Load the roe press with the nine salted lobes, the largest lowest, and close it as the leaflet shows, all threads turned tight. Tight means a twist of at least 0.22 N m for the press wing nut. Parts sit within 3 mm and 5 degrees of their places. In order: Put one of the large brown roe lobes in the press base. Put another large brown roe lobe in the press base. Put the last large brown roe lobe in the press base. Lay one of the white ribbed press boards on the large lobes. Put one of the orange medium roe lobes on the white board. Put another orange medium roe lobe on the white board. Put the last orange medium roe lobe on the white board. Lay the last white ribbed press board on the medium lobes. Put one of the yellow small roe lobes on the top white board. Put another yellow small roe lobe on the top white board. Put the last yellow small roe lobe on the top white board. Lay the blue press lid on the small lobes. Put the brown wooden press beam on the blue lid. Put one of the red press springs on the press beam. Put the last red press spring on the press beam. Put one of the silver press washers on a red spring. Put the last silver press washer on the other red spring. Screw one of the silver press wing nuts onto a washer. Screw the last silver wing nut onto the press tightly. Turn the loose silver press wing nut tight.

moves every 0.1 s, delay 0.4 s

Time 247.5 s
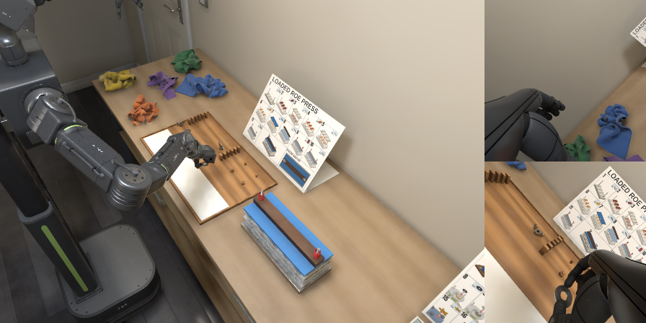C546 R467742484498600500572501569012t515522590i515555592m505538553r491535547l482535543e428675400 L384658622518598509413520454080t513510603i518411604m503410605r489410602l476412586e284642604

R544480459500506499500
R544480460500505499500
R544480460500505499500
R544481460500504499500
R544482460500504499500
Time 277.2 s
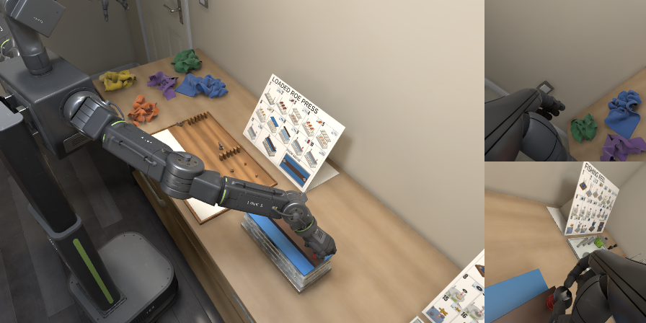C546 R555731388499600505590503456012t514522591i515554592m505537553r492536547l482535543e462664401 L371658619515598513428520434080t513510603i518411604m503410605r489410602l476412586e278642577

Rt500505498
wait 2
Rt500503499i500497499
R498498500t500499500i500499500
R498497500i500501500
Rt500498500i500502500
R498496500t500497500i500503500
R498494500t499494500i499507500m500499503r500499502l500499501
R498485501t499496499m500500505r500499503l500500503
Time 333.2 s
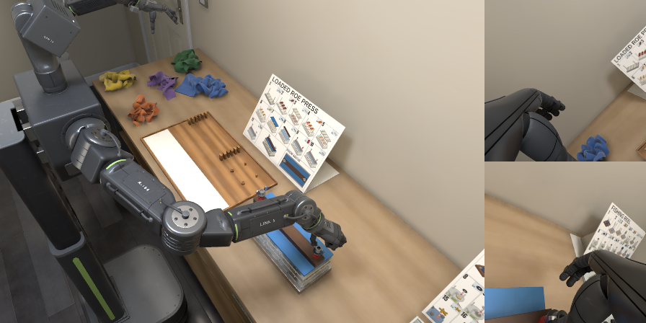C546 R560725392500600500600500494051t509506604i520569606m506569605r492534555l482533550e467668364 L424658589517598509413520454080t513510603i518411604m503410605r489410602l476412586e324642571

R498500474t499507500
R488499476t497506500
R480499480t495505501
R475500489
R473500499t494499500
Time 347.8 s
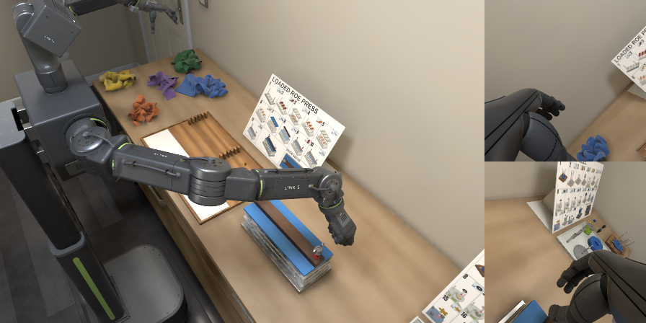C546 R567717393490599513577516438023t513521604i520557605m505557605r492534556l482533550e481653386 L424658589518598509413520454080t513510603i518411604m503410605r489410602l476412586e324642571

R498498499504461490500
R496497499503462488500
R494497499502462487500
R492496498500463486500
R490496497499463485500
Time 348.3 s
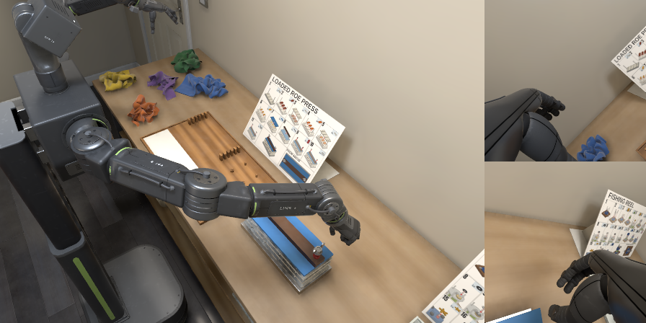C546 R569717393489598515598513487023t513521604i520557605m505557605r492534556l482533550e478657379 L424658589518598509413520454080t513510603i518411604m503410605r489410602l476412586e324642571

R489496497497464485500
R487496497496464484500
R485496496494465483500
R484496496492465483500
R482496495489466483500
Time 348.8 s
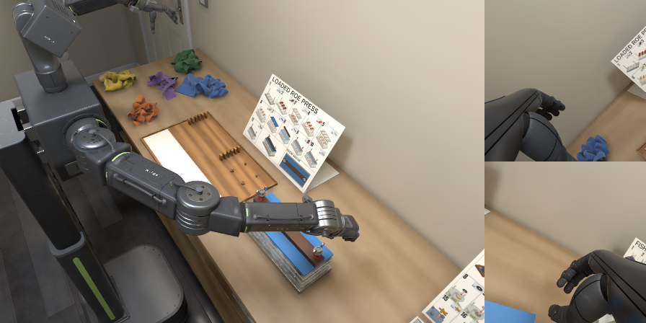C546 R567716393499599512592496538023t513521604i520557605m505557605r492534556l482533550e474661373 L424658589517598509413520454080t513510603i518411604m503410605r489410602l476412586e324642571

R480497495487466483500
R478499494486467483500
R477501494485467483500
R477507494484468485500
R479512494485470487500
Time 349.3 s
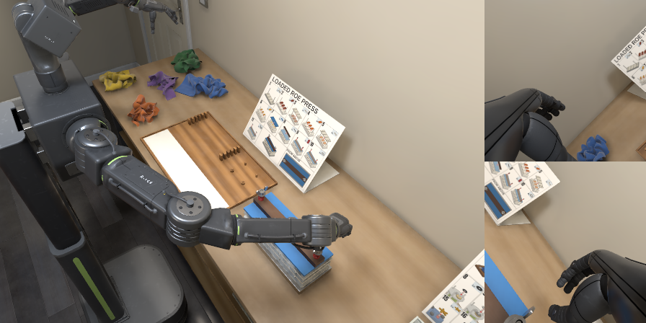C546 R562715391518598505562485577023t513521604i520557605m505557605r492534556l482533550e470663367 L424658589517598509413520454080t513510603i518411604m503410605r489410602l476412586e324642571

R484517495488476491500
R490521497491482495500e502502503
R495522499e506503507
R497521500
R498515500
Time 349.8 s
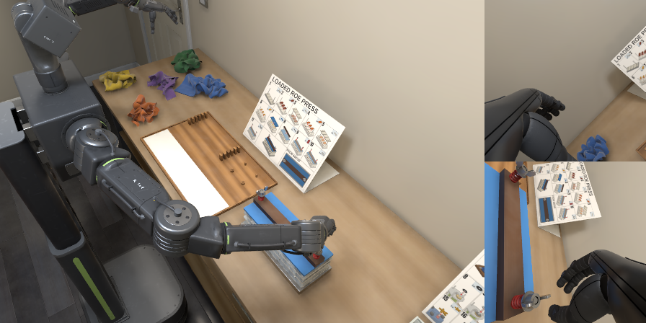C546 R555718388538592497520495598023t513521604i520557605m505557605r492534556l482533550e464662360 L424658589518598509413520454080t513510603i518411604m503410605r489410602l476412586e324642571

hold
hold
hold
hold
hold
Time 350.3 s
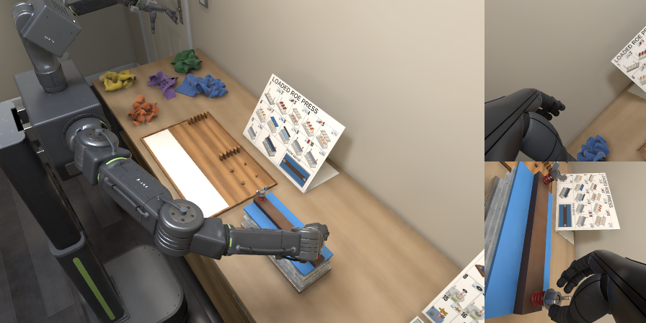C546 R553725388541591497508500600023t513521604i520557605m505557605r492534556l482533550e465663361 L424658589517598509413520454080t513510603i518411604m503410605r489410602l476412586e324642571

R499499501500507501500
R499499501500515502500
R499499501501521503500
R499498502502524504500
R500498502502525505500
R501498502503525506500
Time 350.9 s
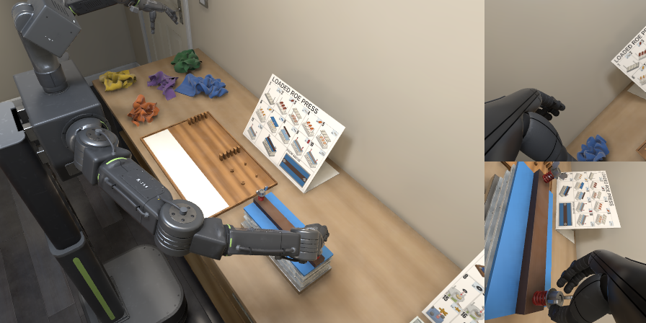C546 R553726388540591495511500599023t513521604i520557605m505557605r492534556l482533550e465663361 L424658589517598509413520454080t513510603i518411604m503410605r489410602l476412586e324642571

R501498502503525506500
R501498501504525506500
R501498501505525506500
R501498501506525506500
R501498500506525507500
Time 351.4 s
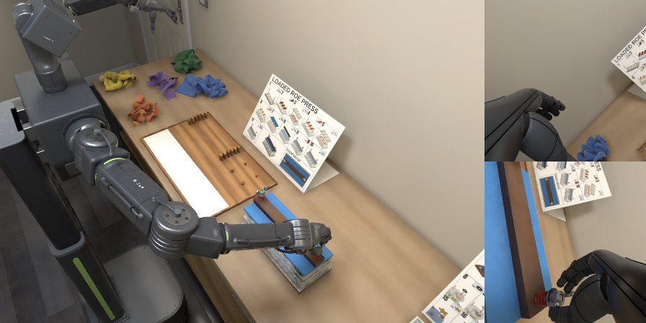C546 R553726388530594485543500590024t513521604i520557605m505558605r492534556l482533550e463661359 L424658589517598509413520454080t513510603i518411604m503410605r489410602l476412586e324642571

R501498500507525507500
R501498500507525506500
R501499500508525506500
R501499499509525505500
R501499499510525505500m499499499
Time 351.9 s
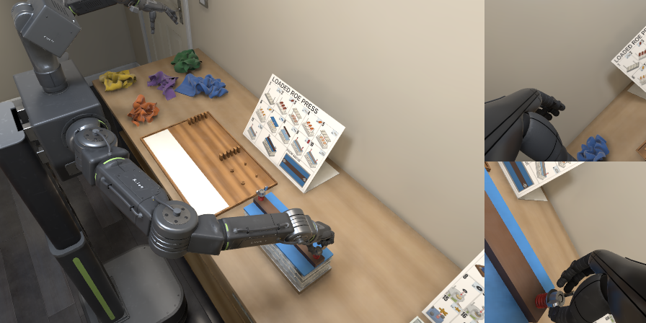C546 R554726388516597484571500571024t512521604i520557605m506558605r492534556l482533550e463661359 L424658589517598509413520454080t513510603i518411604m503410605r489410602l476412586e324642571

R501499498510525504500
R500499498510525504500
R500499498511526503500
R500499498511526503500m500499500
R500499498511525502500
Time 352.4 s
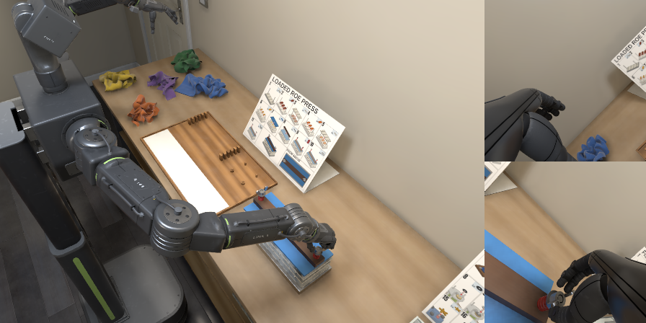C546 R554726389504600492590500543024t512521604i520557605m505558605r492534556l482533550e464660359 L424658589517598509413520454080t513510603i518411604m503410605r489410602l476412586e324642571

R499499498511525501500t501501500
R499499497511525500500m500499500
R499499497511525499500
R499499497510525499500t500501500
R499499498510525498500
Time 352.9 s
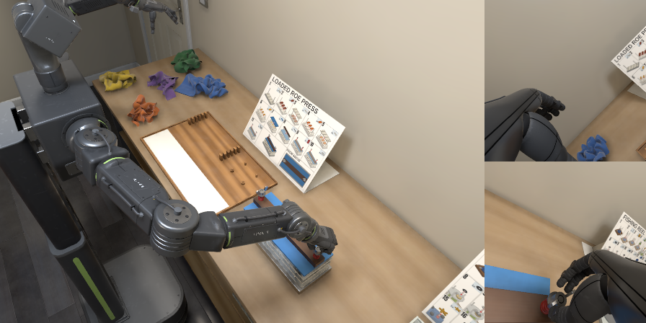C546 R554725389499600507600500509024t512521604i520557605m505558605r492534556l482533550e464660359 L424658589517598509413520454080t513510603i518411604m503410605r489410602l476412586e324642571

R498499498510525497500
R498499498509525497500m500498500
R498500498509525496500
R498500498508525496500
R497500499507525496500
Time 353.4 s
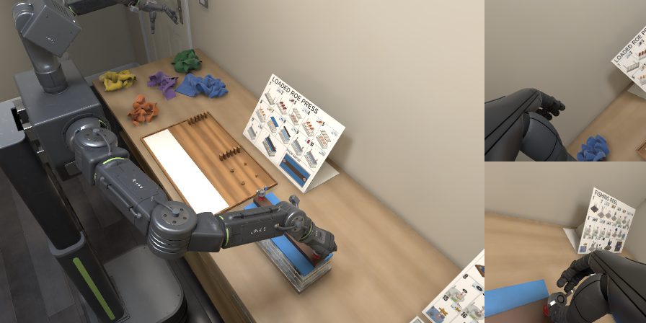C546 R555725388505598520597500475024t512521604i520557605m505558605r492534556l482533550e462660358 L424658590517598509413520454080t513510603i518411604m503410605r489410602l476412586e324642571

R497499499506525496500
R497499500506525496500t501500500
R498500500505525496500e507500506
R497500500504526496500
R497499500503526496500m499497499
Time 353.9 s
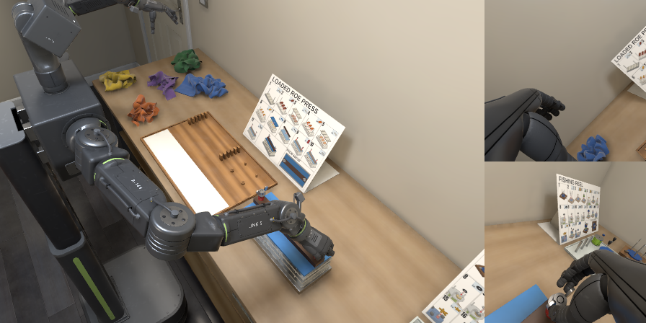C546 R555725388518595527583500444024t512521604i520557605m506558606r492534556l482533550e462660357 L424658589517598509413520454080t513510603i518411604m503410605r489410602l476412586e324642571

R497499500502525496500
R498499500502525497500
R498499500501525497500
R498499501501524498500
R497499501500518499500
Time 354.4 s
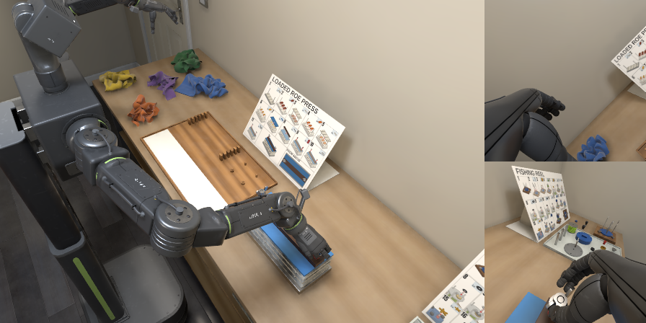C546 R555725388533592524559500419024t513521605i520557605m506558606r492534556l482533550e464661359 L424658589517598509413520454080t513510603i518411604m503410605r489410602l476412586e324642571

Rt500501500
R498499500
hold
hold
Rt501501500
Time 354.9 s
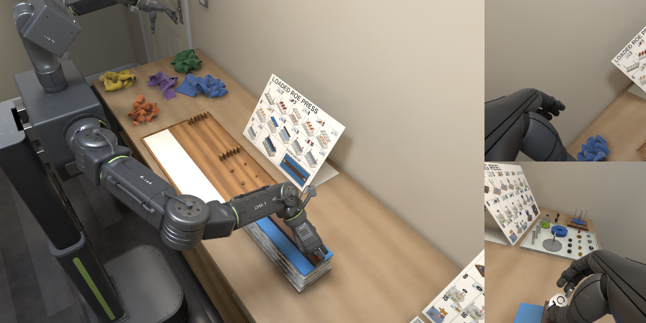C546 R555725388541590514531500405024t512520605i520557605m505558605r492534556l482533550e468662364 L424658589517598509413520454080t513510603i518411604m503410605r489410602l476412586e324642571

R498499500500503500500
R498499500500510500500
R498499501500516500500
R498499501500520500500m499497499e514502520
R498501502500521501500e516494524
R498500502500521502500e521484530
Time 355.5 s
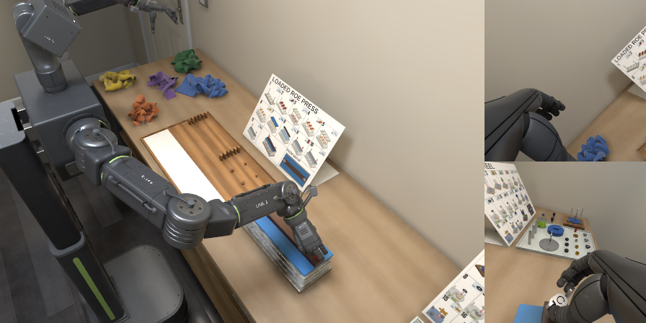C546 R555725388542590512528500404024t512521605i520557605m505558605r492534556l482533550e469663365 L424658589517598509413520454080t513510603i518411604m503410605r489410602l476412586e324642571

R499499501500522503500e522478535
R499497500500522503500e522475538
R499496500500522503500e520479541 Le501497500
R499496500500522503500e518484543
R499496500500519503500e514491537
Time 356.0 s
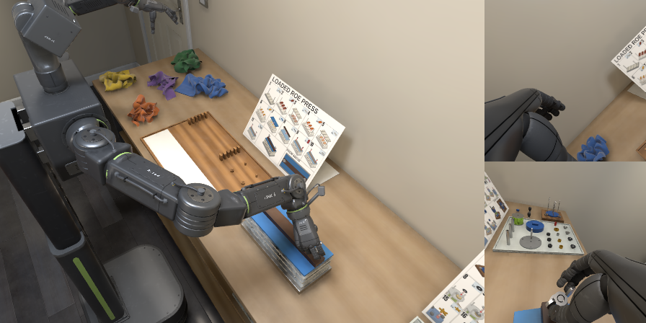C546 R555726388542591501502501400024t513521605i520557605m505558605r492534556l482533550e474662373 L424658589517598509413520454080t513510603i518411604m503410605r489410602l476412586e324642571

R499496500e508494525
hold
Rm500497498
hold
hold
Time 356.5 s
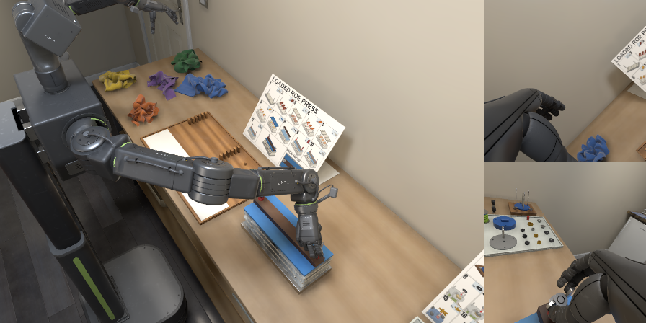C546 R555726387537592490474500404024t512521605i520557605m505558605r492534556l482533550e481654387 L424658589517598509413520454080t513510603i518411604m503410605r489410602l476412586e324641571

R498498500500493498500t502501499
R498498500499485497500
R497499500499479496500m500497499
R497499499500476496500e488499469
R497500499500475497500m500499500
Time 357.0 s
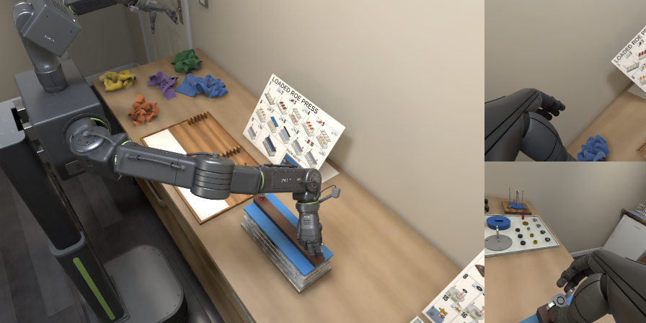C546 R555725387536593489471500404024t512520605i520557605m505558605r492534556l482533550e482654390 L424658589517598509413520454080t513510603i518411604m503410605r489410602l476412586e324641571

R498499499501476497500t500506499i500497499m500499500r500500499l500500499e484508466
R499499499500483498500t499500501i500501500m500502501r500500499l501500500
R499499499i500501500r500500501
R499499500500496499500r500500501
hold
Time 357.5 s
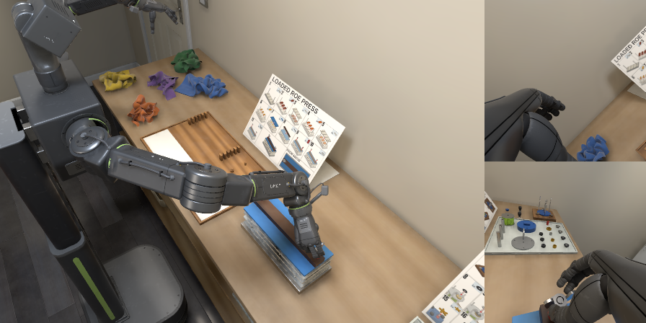C546 R555725388542591500500500400022t513522604i520557605m505555604r492534556l482533550e478652380 L424658589518598509413520454080t513510603i518411604m503410605r489410602l476412586e324642571

R499499500
hold
R499494499
R499486499
R499476500e496498493
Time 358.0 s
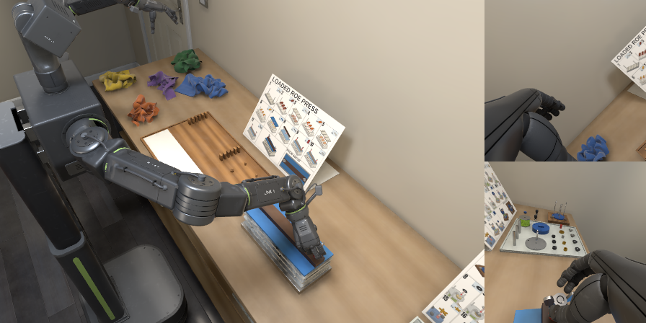C546 R555725388543590505512500401023t513521605i520557605m505557605r492534556l483533550e475654374 L424658590517598509413520454080t513510603i518411604m503410605r489410602l476412586e324642571

R499468500
R499465500
R499468499
R499477499
R499486500
hold
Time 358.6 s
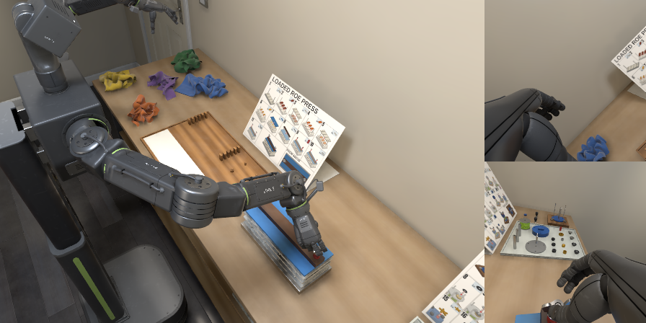C546 R555719388543590505512500401023t513521605i520557605m505557605r492534556l483533550e473653371 L424658589517598509413520454080t513510603i518411604m503410605r489410602l476412586e324641571

hold
hold
hold
B500498500
B500491500
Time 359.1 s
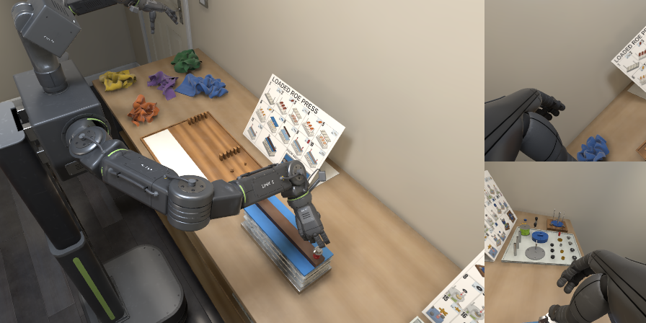C546 R555711388543590505512500401023t513521605i520557605m505557605r492534556l483533550e472651369 L424658589517598509413520454080t513510603i518411604m503410605r489410602l476412586e324641571

B500480500
B500469500
R502503494 B499459500
B499451500
B499444500
B499439500
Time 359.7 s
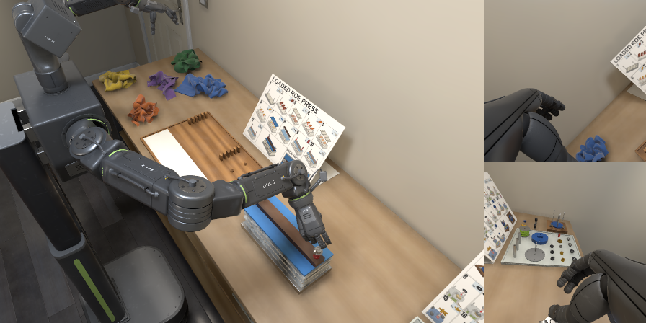C546 R556710386544590504512499401023t513521605i520557605m505557605r492534556l483533550e474651366 L425658588518598508413520454080t513510603i518411604m503410605r489410602l476412586e326641568

B499436501
B499436501
B499437500
B499439500
B499444500
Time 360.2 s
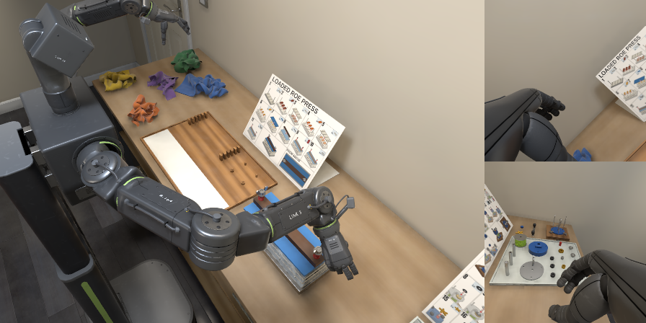C546 R570711363543590505512500401023t513521605i520557605m505557605r492534556l483533550e488651344 L440658565518598509413520454080t513510603i518411604m503410605r489410602l476412586e340641547

B499451500
R497498501500500500500 B500459500
B500468500
B500479500
B499490500
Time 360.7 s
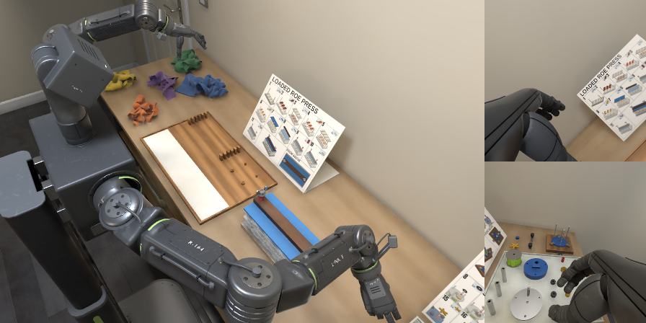C546 R588711336543590505512500401023t513521605i520557605m505557605r492534556l483533550e505651318 L457658538517598509413520454080t513510603i518411604m503410605r489410602l476412586e356641520

R497497502
hold
R498498501
hold
hold
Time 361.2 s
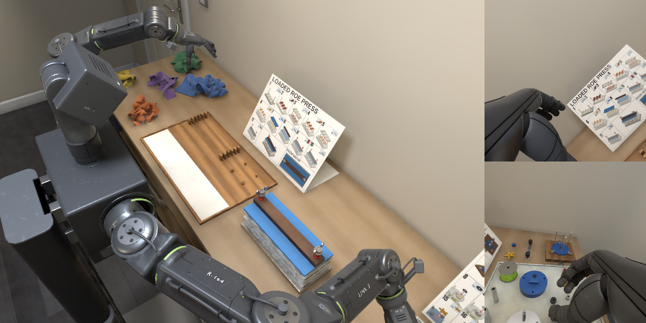C546 R596711324543590505512500401023t513521605i520557605m505557605r492534556l483533550e513651305 L465658525517598509413520454080t513510603i518411604m503410605r489410602l476412586e364642508

R500485498e499491500
R499468500500498499500e497479499
R498452503498491495500e489481488
R497448506495481490500
R496455508492474485500
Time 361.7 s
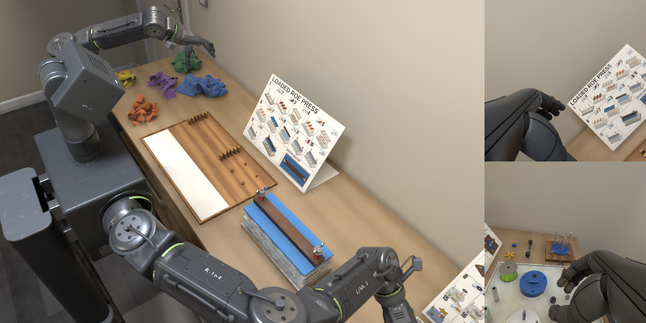C546 R595711325543590505512500401023t513521605i520557605m505557605r492534556l483533550e513651306 L464658526517598509413520454080t513510603i518411604m503410605r489410602l476412586e364641508

R497465510490470481500e473523466
R496475511488469478500
R496482513486468477500
R495486515483468477500
R493489516481469478500e475518479
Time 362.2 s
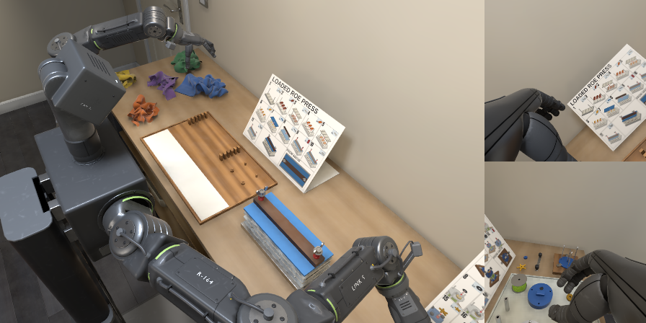C546 R595695326549587509527495404023t513521605i520557605m505557605r492534556l483533550e507648300 L464658526518598509413520454080t513510603i518411604m503410605r489410602l476412586e364641508

R492492516479470479500e478514482
R491494516478470481500e480510485
R491496516476470482500
R491497517474471483500
R490498518472472485500
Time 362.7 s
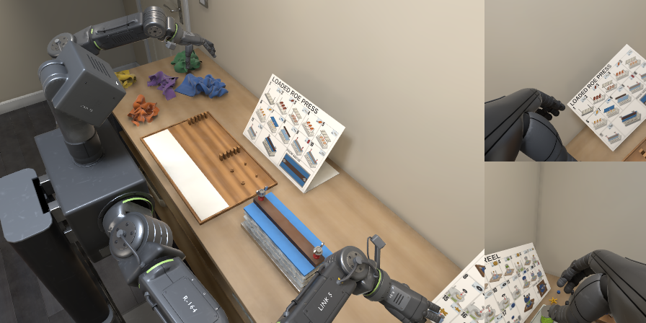C546 R595687331566573518558465427023t512521605i520557605m505557605r492534556l483533550e497658289 L465658526517598509413520454080t513510603i518411604m503410605r489410602l476412586e364642508

R489499518471473486500
R488499519470473488500
R488500519469474489500
R487500521468474491500
R486500521467475492500
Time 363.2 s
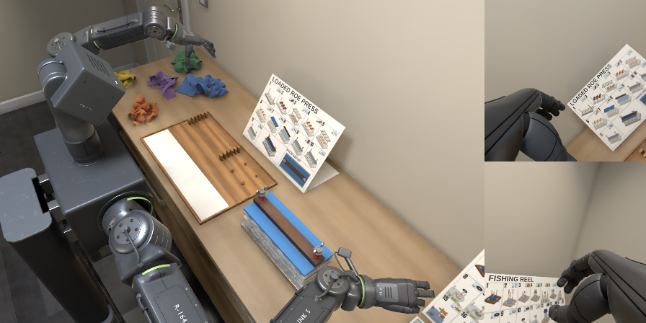C546 R592685338575562524567432470023t512521605i520557605m505557605r492534556l483533550e490661284 L464658526517598509413520454080t513510603i518411604m503410605r489410602l476412586e364641508

R485501522466475494500
R484500523466476496500
R483501524468477499500
R483501524470479501500
R483501523473480502500e509475505 Le501500500
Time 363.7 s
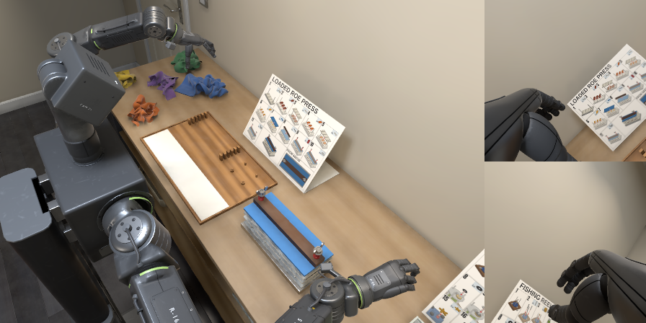C546 R588685346575562524557421524023t513521605i520557605m505557605r492534556l483533550e486661282 L464658526517598509413520454080t513510603i518411604m503410605r489410602l476412586e364641508

R484501523476481504500e511474507 Le501500500
R484501523478482505500e512475510
R482503525479482507500
R478506530477480512500
R473509536476477517500
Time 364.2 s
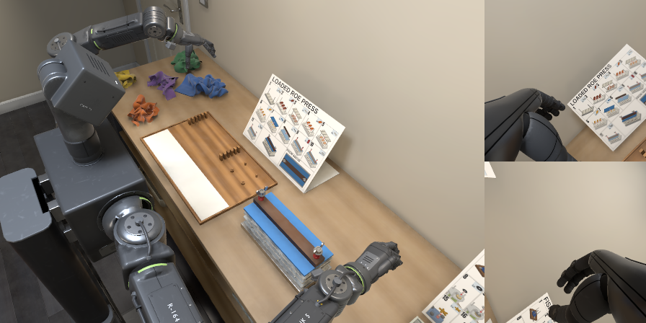C546 R582686355570570517542442570023t513521605i520557605m505557605r492534556l483533550e487654282 L464658526517598509413520454080t513510603i518411604m503410605r489410602l476412586e364641508

R468512540477474522500
R465515541480474526500
R464521540484476530500
R464530540489481532500
R464544539493488533500
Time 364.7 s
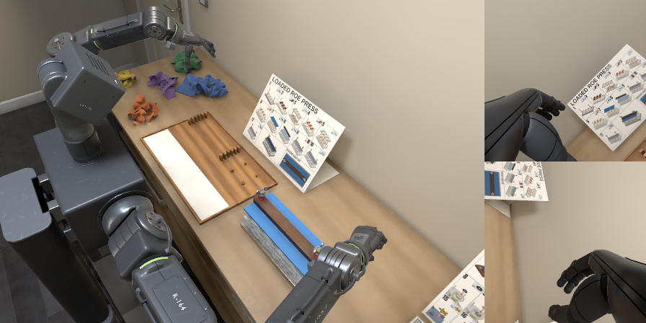C546 R575688365557581508527472592023t512521605i520557605m505557605r492534556l483533550e494650287 L464658526518598509413520454080t513510603i518411604m503410605r489410602l476412586e364641508

R468555534496494529500
R476560524498498521500
R485556513499499512500
R492546505
R497536501
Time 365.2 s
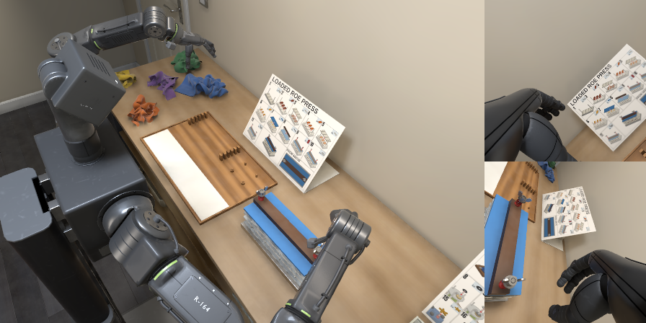C546 R561699381520598502503497600023t512521605i520557605m505557605r492534556l483533550e507670301 L465658526517598509413520454080t513510603i518411604m503410605r489410602l476412586e364641508

R499529500
R499522500
R499513500
hold
hold
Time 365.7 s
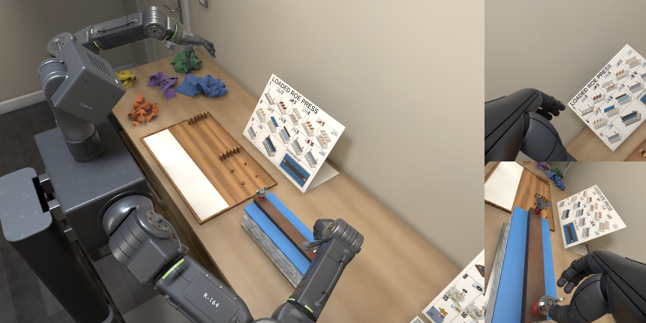C546 R554720387500600500501500600023t512521605i520557605m505557605r492534556l483533550e509680307 L464658526518598509413520454080t513510603i518411604m503410605r489410602l476412586e364641508

R499500499
hold
hold
hold
hold
